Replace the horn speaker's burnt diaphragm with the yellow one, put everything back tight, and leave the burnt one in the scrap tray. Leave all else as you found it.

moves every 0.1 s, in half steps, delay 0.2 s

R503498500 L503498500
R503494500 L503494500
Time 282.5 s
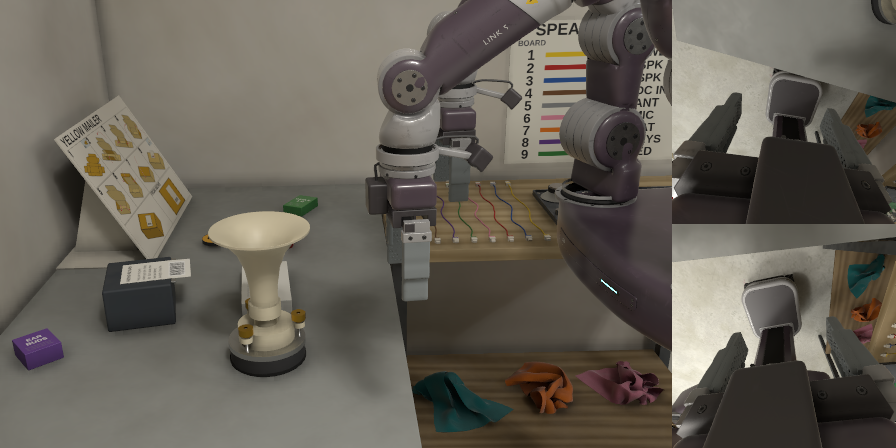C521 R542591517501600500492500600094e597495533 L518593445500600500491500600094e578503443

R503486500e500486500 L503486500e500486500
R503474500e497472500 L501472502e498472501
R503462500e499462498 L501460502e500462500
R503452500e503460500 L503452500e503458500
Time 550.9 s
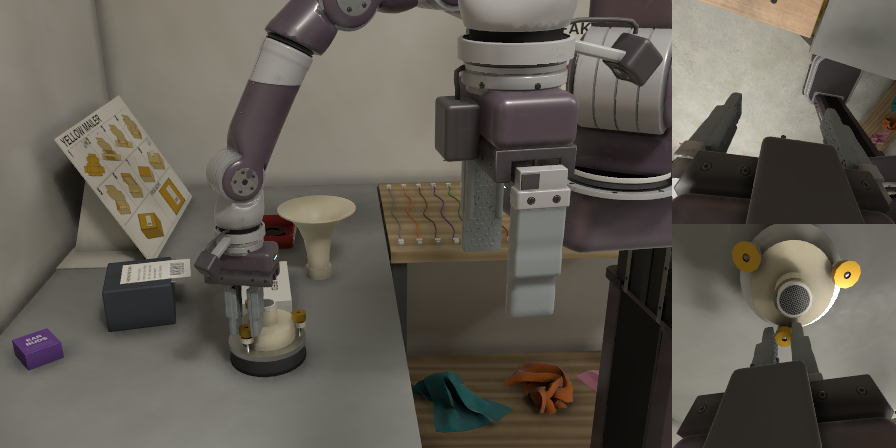C521 R465630478500600500596500471020e500514496 L526554363500600500490500600094e559463413

hold
R503498500500504500500
hold
hold
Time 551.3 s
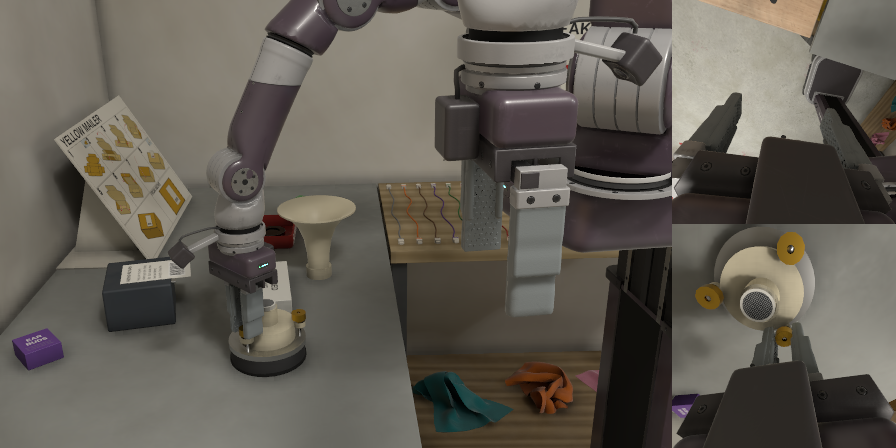C521 R465630478500600500569500428020e500514496 L526554363500600500490500600094e559463413

R503498500500504500510
R503498500500502500508
R501498502500458500500
R501498502500408500500
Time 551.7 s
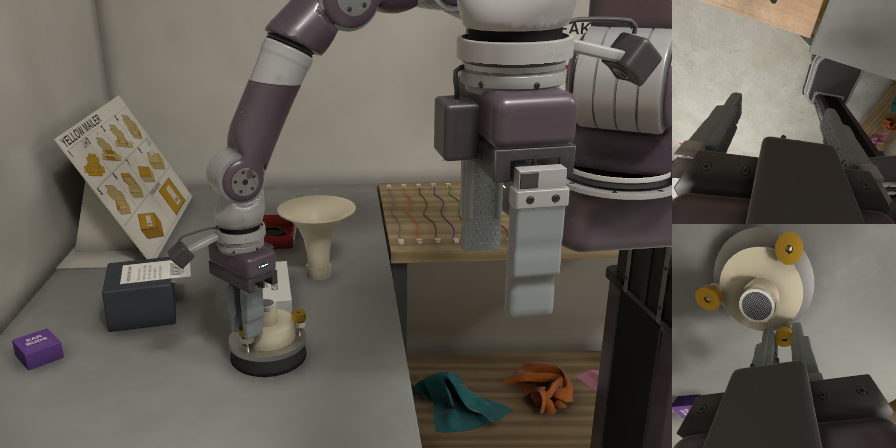C521 R465630478500600500568500427020e500514496 L526554363500600500490500600094e559463413

R503498503500388500500
R503498503500384500500
R500498503501384502500
R501500502501384502500
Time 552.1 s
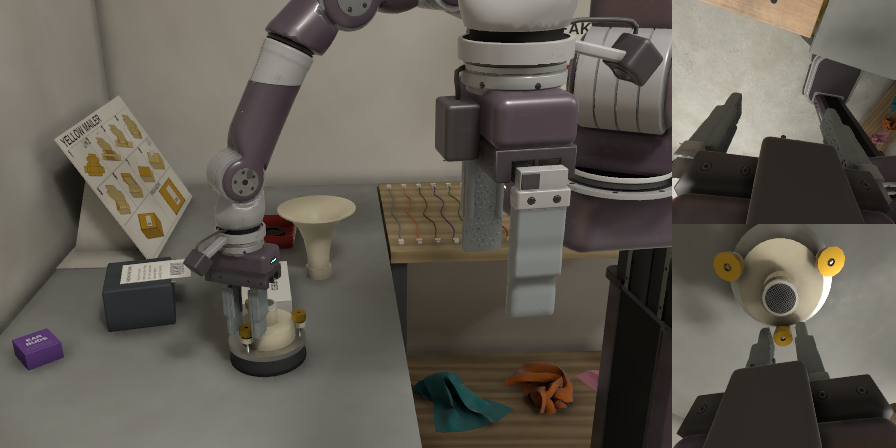C521 R465629478500600500596500473028e500514496 L526554363500600500490500600094e559463413

R501498502500382500500
R501498502500382500500
R501498502500384500500
R503498503501384502500
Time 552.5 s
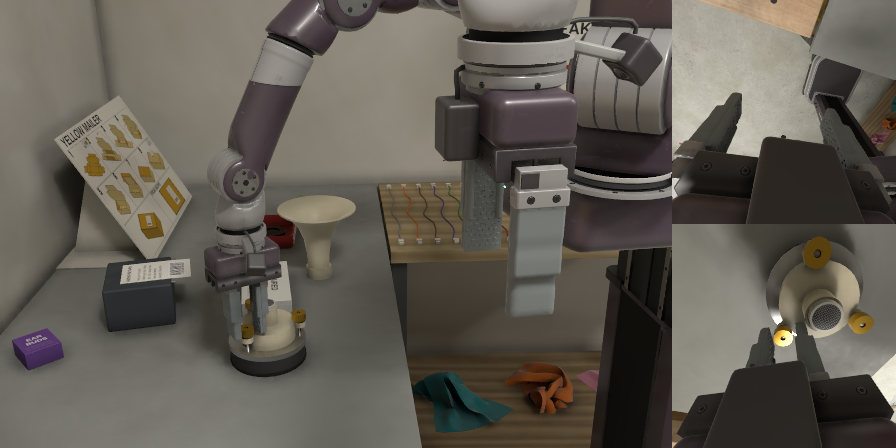C521 R465630478500600500581500559028e500514496 L526554363500600500490500600094e559463413

R503498503501384502500
R501498502500384500500
R501498502500384500500
R501500502501384502500
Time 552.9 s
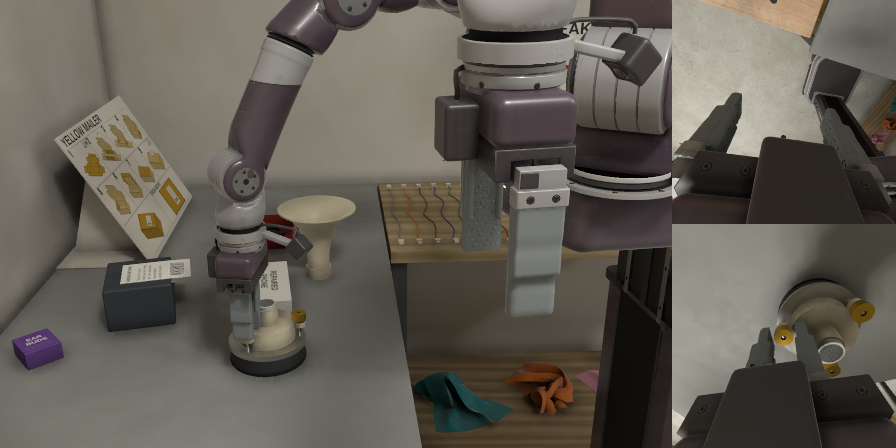C521 R465629478500600500505500600028e500514496 L526554363500600500490500600094e559463413

R501500502501382502500
R501498502501382502500
R503496503501384502500
R503498503501384502500
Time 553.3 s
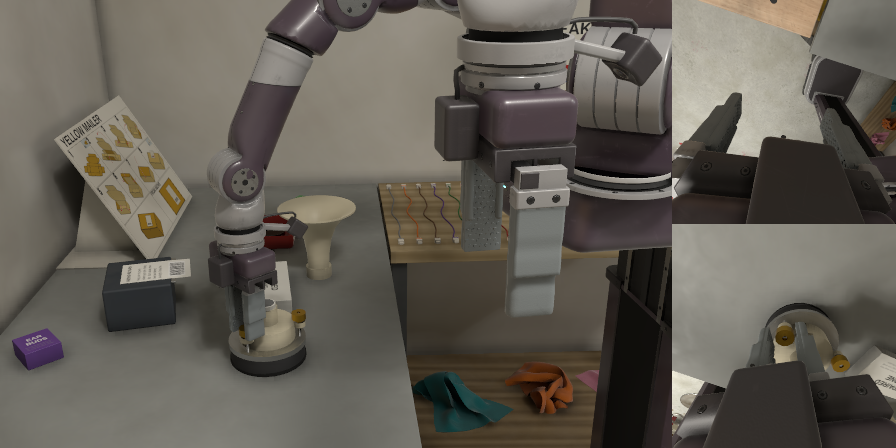C521 R465630478500600500433500574028e500514496 L526554363500600500490500600094e559463413

R501500502501384502500
R501498502501384502500
R501498502501384502500
R503498503501400502487
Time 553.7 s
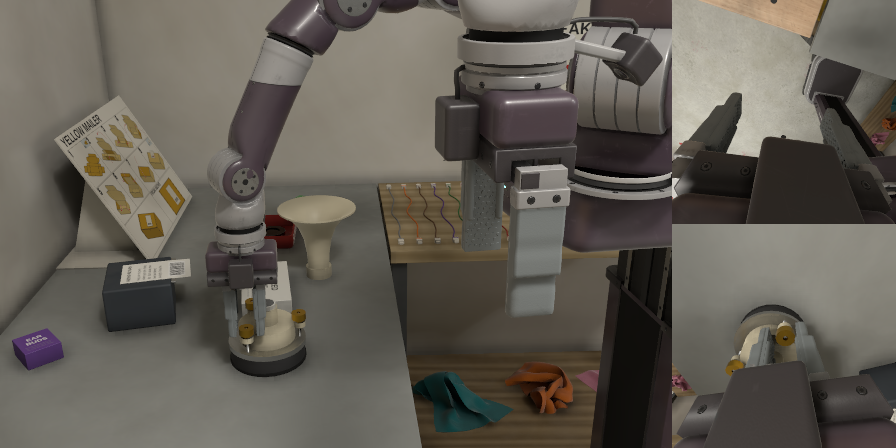C521 R465630478500600500400500494028e500514496 L526554363500600500490500600094e559463413

R503498503500482500500
R503498503499570498500
R503498503499610498500
R503498503499618498494
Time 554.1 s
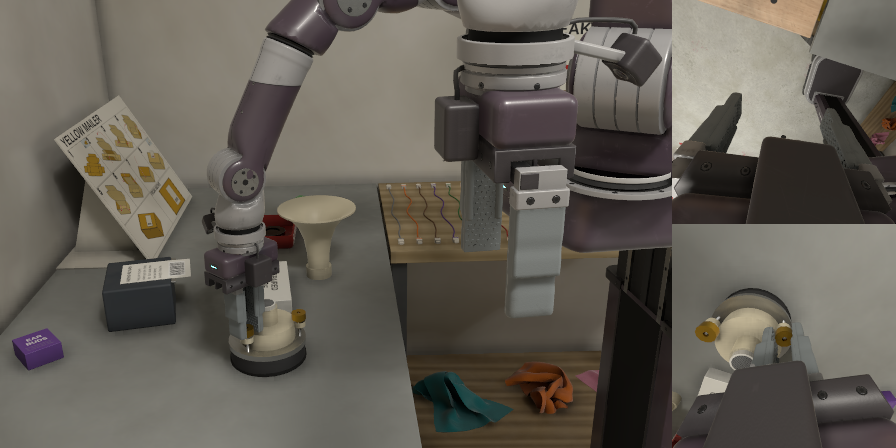C521 R465630478500600500426500432020e500514496 L526554363500600500490500600094e559463413

R503498503499618498500
R503498503499616498500
R503498503499616498500
R505498503499616498500
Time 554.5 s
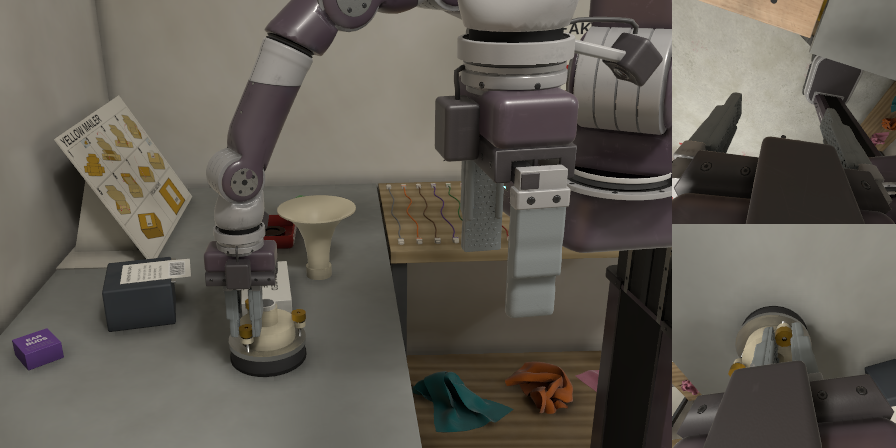C521 R465630478500600500400500501020e500514496 L526554363500600500490500600094e559463413

R505498503499618498500
R505498503499612498500
R505498503499588498500
R504498502499566498500
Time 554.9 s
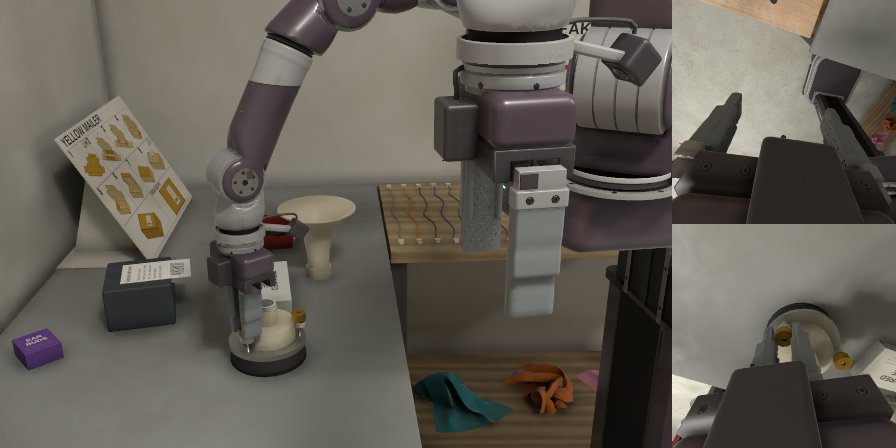C521 R465630478499600500448500585020e500514496 L526554363500600500490500600094e559463413

R504498502499556498500
R504498502497552500500
R504498502497552500500
R504498502499554498500
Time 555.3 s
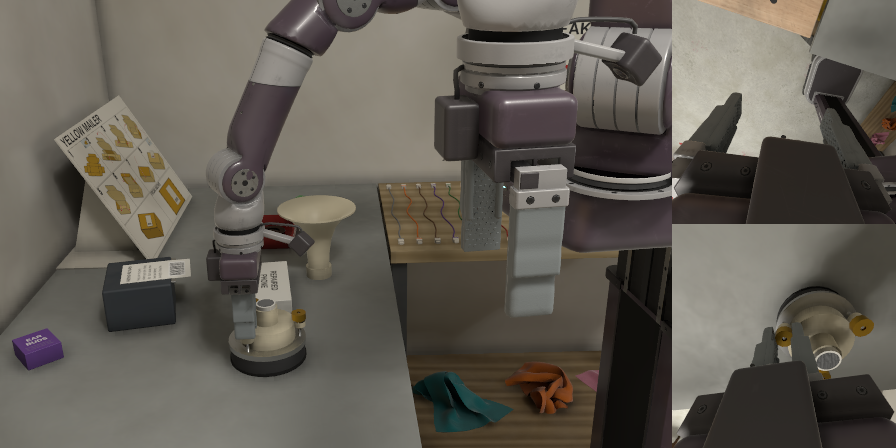C521 R465630478500600501502499600020e500514496 L526554363500600500490500600094e559463413

R504498502499554498500
R504498502499552498500
R504498502499552498500
R504498502497552500500
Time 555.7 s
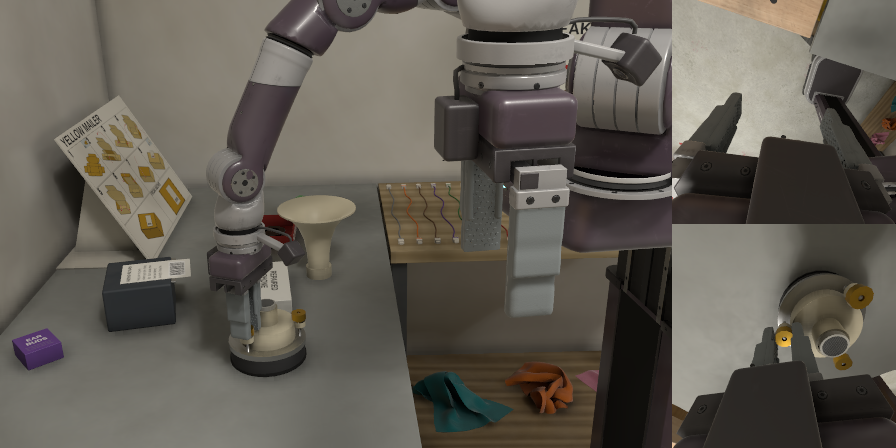C521 R465630478500600500542500591020e500514496 L526554363500600500490500600094e559463413

R504498502497552500500
R504498502499552498500
R504498502499554498500
R504498502500554500500
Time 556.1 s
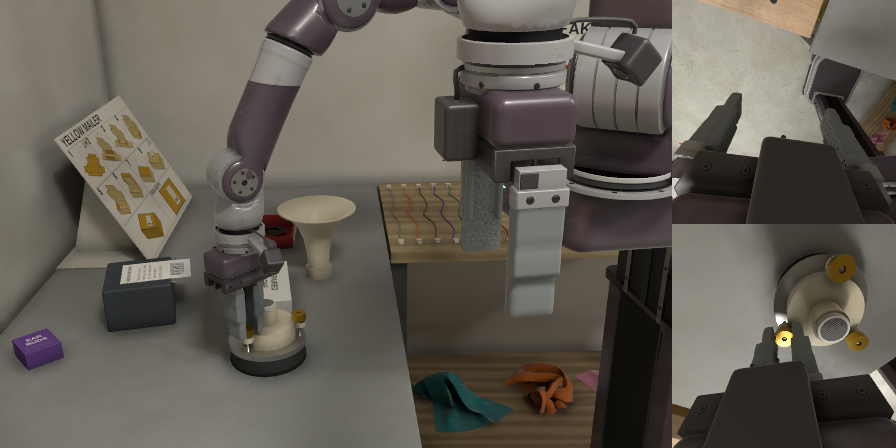C521 R465630478500600500574500567020e500514496 L526554363500600500490500600094e559463413

R504498502500552500500
R504498502499552498500
R504498502497552500500
R504498502498552501500
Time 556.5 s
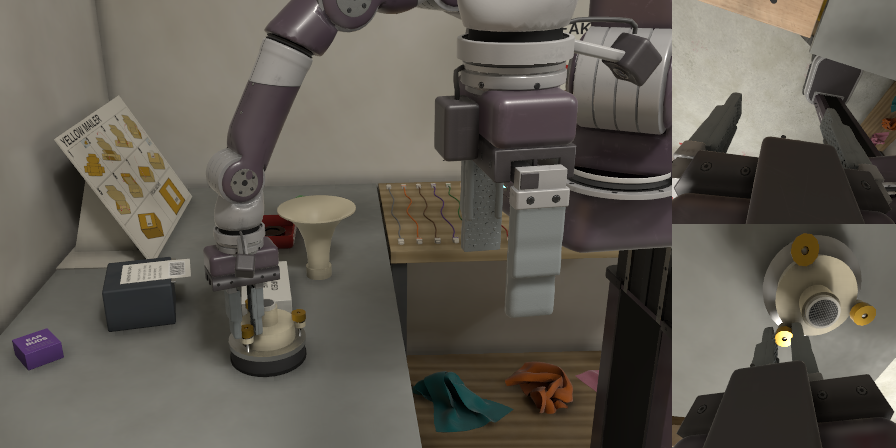C521 R465630478500600500595500532020e500514496 L526554363500600500490500600094e559463413

R504498502500554500500
R504498502499554498500
R504498502499552498500
R504498502500550500500
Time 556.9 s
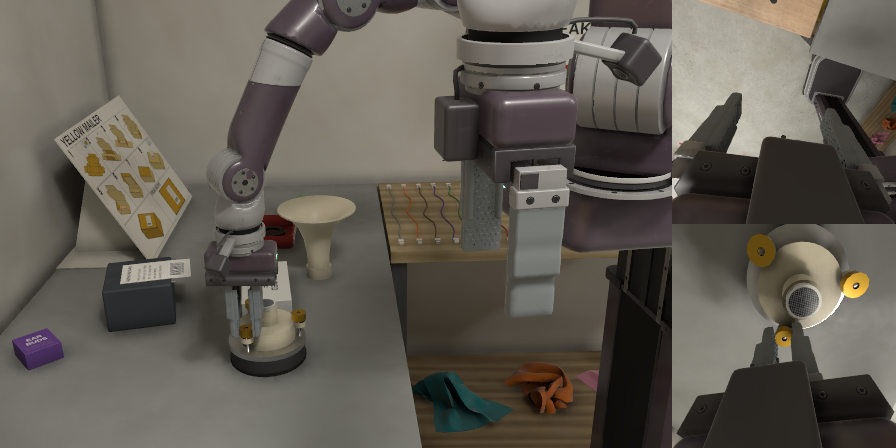C521 R465630478500600500600500492020e500514496 L526554363500600500490500600094e559463413

R504498502500538500500
R504498502500526500500
R501498502500496500500
hold
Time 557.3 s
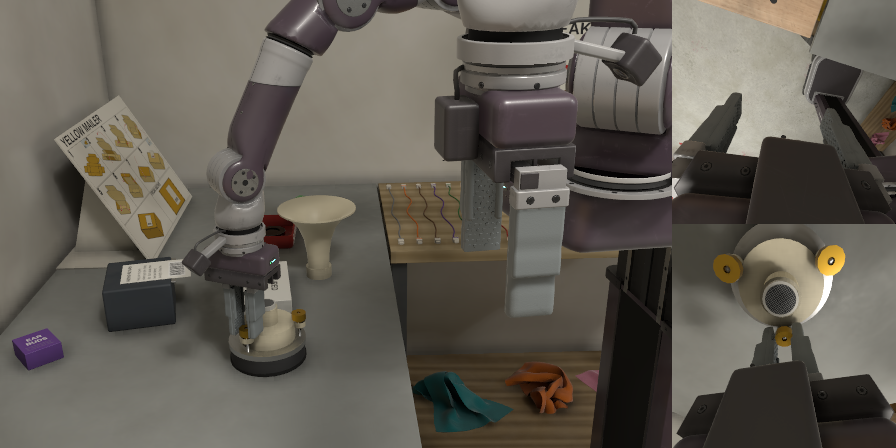C521 R465630478500600500591500458020e500514496 L526554363500600500490500600094e559463413

hold
hold
hold
R501498502500500500510
R501498502500500500508
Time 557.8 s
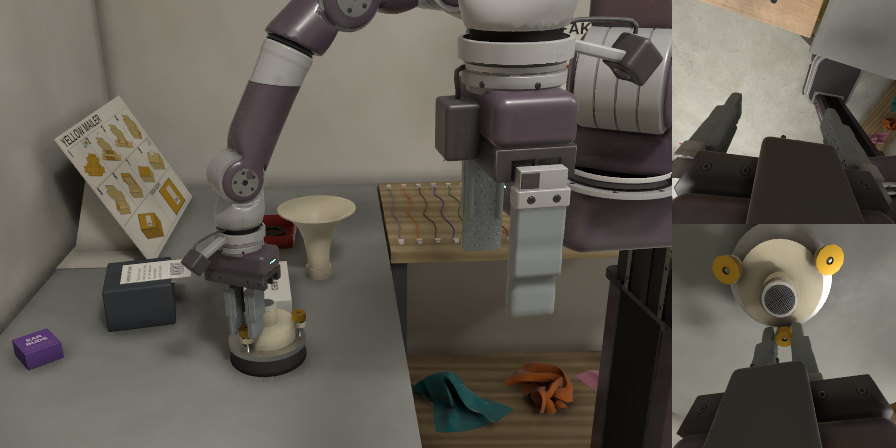C521 R465630478500600500591500459020e500514496 L526554363500600500490500600094e559463413

R501496502
R503484503
R503468503
R503440507500496500500
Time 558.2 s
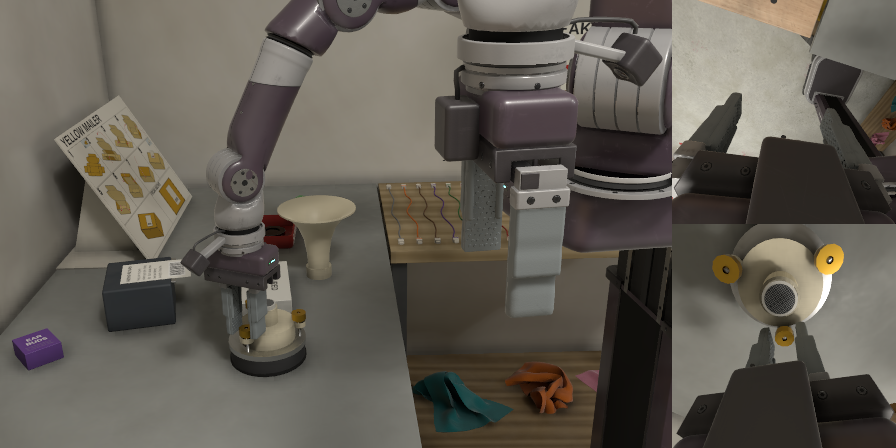C521 R465630478500600500591500459028e500514496 L526554363500600500490500600094e559463413

R507414515500492500500
R514412540500482500500
R521426568500470500472
R528454591502458499500
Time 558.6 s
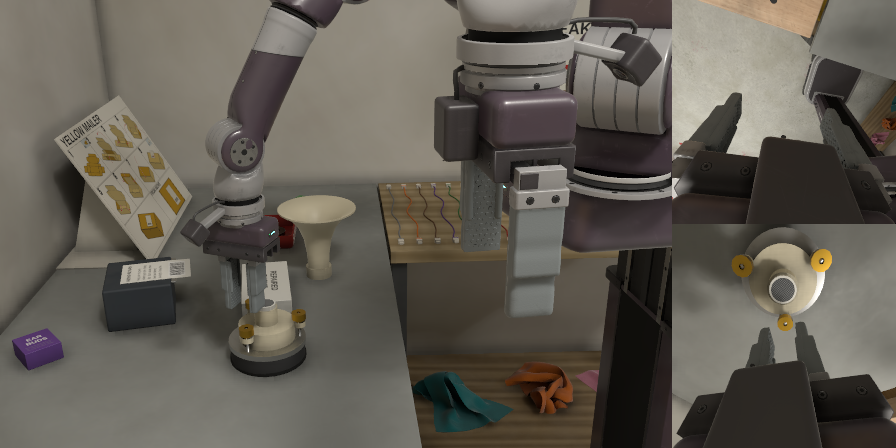C521 R465617479499600500593501462028e503504498 L526554363500600500490500600094e559463413

R530480604502450499500
R531494608502448499500
R531498608502448499500
R533500610504446499500
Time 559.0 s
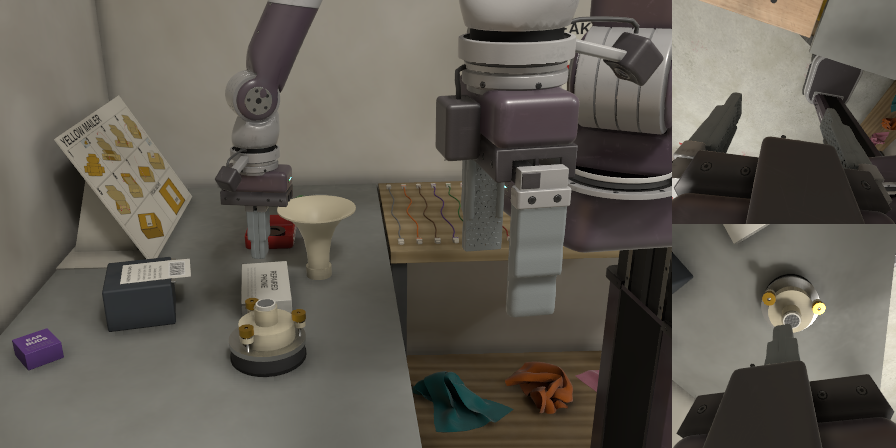C521 R470606497499600499600501491000e508491510 L526554363500600500490500600094e559464413

R534500612504446499500
R534500612502448499500
R534500612502448499500
R533500610503446500500
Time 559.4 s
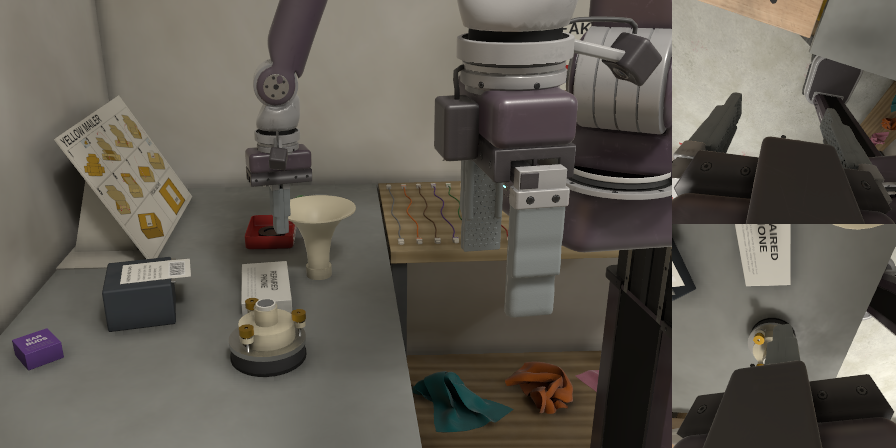C521 R477606520499600499595501531000e510486524 L526554363500600500490500600094e559464413

R533500610504446499500
R533500607504450499500
R532500600503454500500
R525500575503464500500
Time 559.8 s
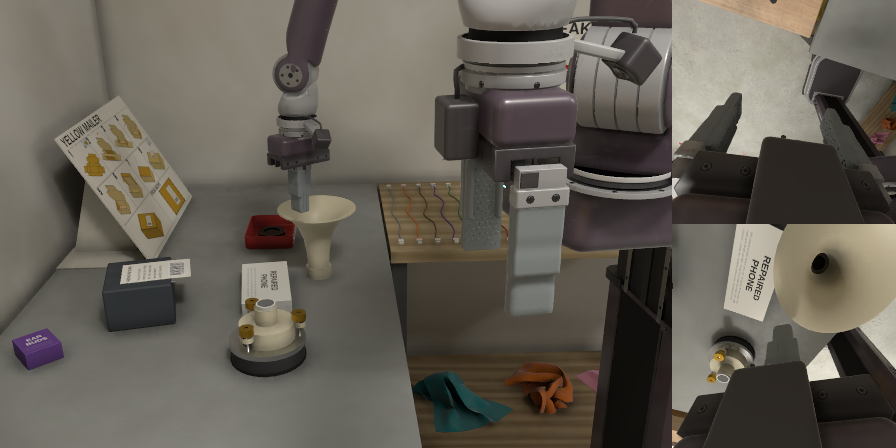C521 R483606544499600499575501566000e513485539 L526554363500600500490500600094e559464413

R516500549504476499500
R509500526503488497500
R505500509502496499500
hold
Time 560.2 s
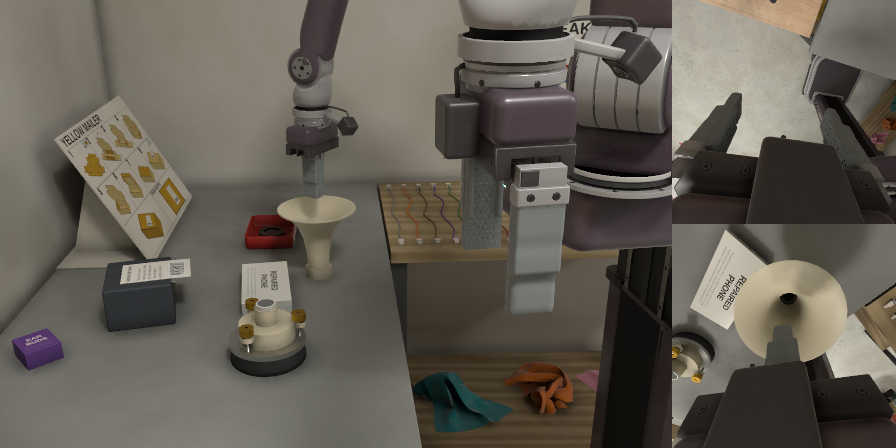C521 R488606560499600499555501584000e516485549 L526554363500600500490500600094e559464413

hold
R503504500
R503514500
R503534500
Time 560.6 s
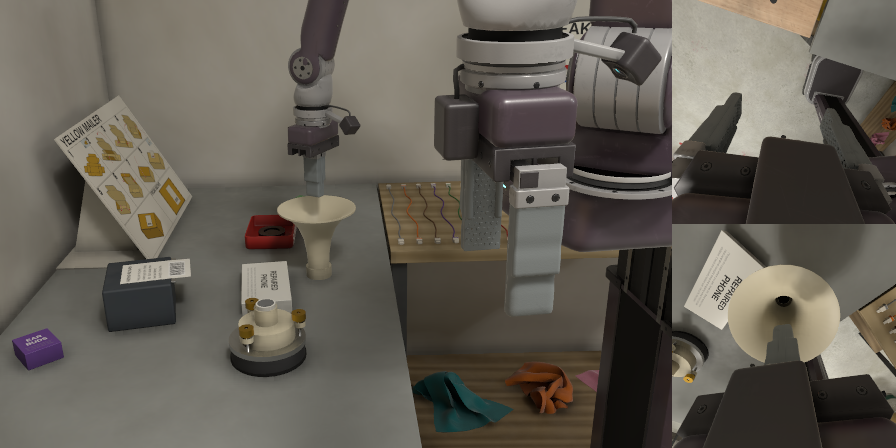C521 R488606561500600500553500585000e516485550 L526554363500600500490500600094e559464413

R502554499
R502570499
R501576502
R501568502
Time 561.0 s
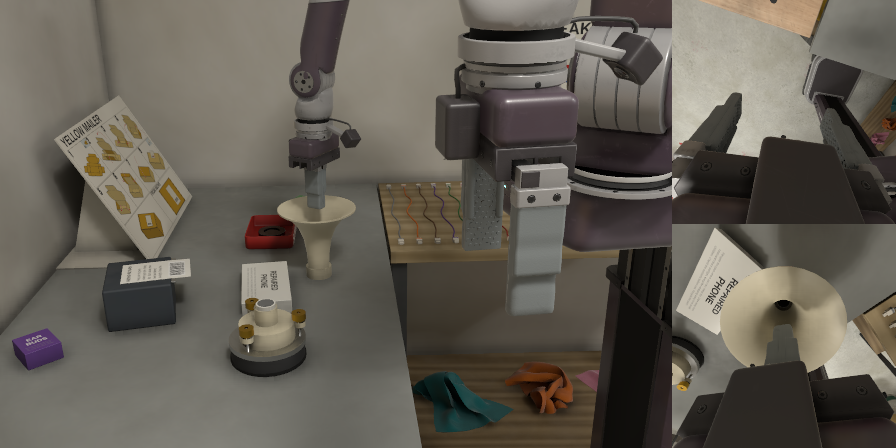C521 R489614560500600500553500585000e512491551 L526554363500600500490500600094e559464413

R501556502
R503536500
R503520500
hold
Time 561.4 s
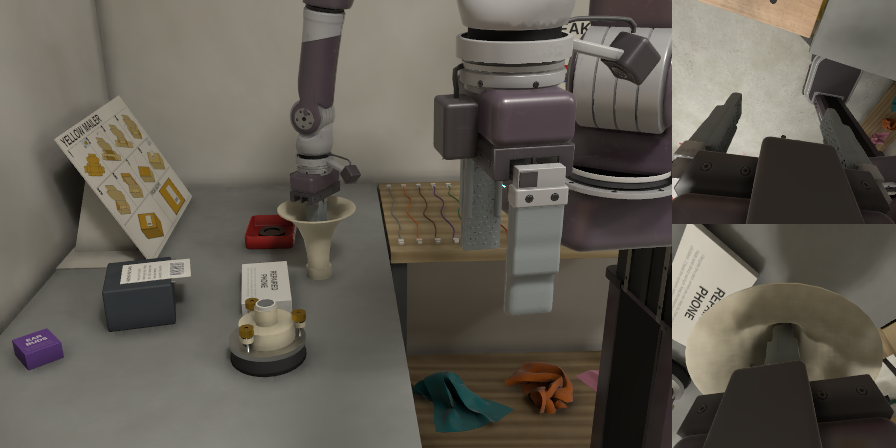C521 R489629561500600500553500585000e506504554 L526554363500600500490500600094e559464413

hold
hold
hold
R502500499500486500530
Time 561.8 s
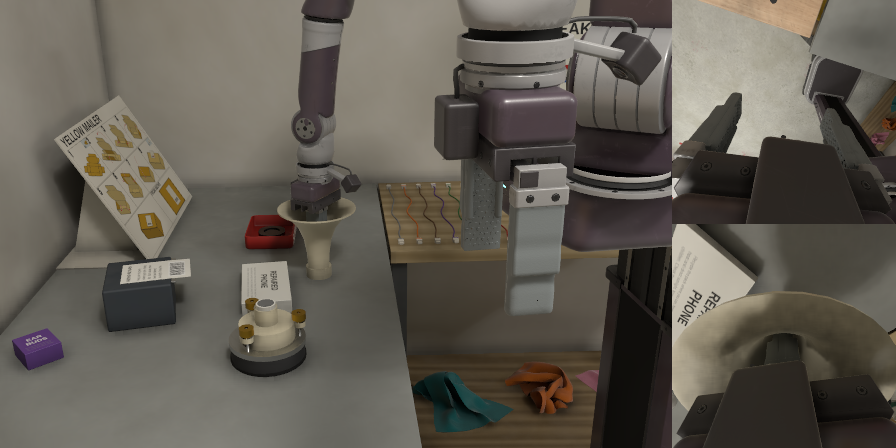C521 R489632561500600500553500585000e505506554 L526554363500600500490500600094e559464413

R502500499500472500500
R501498502500460500500
R501498502500454500500
R501498502500458500500
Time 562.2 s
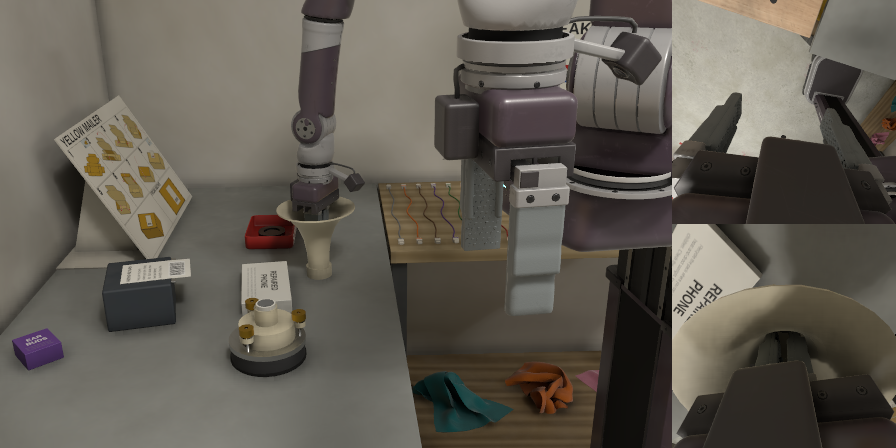C521 R489632560500600500541500591013e505506554 L526554363500600500490500600094e559464413

R500496497500466500500
R499484486501478502500
R494468471501486502500
R489440442500482500500
